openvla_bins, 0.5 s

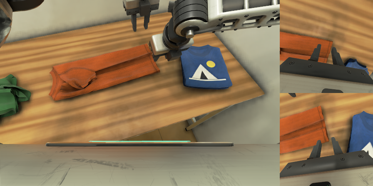R 77 -132 462, -10 10 99, 96 -26 13, 34. L 1 -263 504, -3 36 93, 95 -28 14, 36. Base. Head 0 63. Camera 1242, 0 -45 -89

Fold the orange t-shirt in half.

113 126 129 128 124 121 79 120 128 128 128 126 125 83 128 128 122 128 128
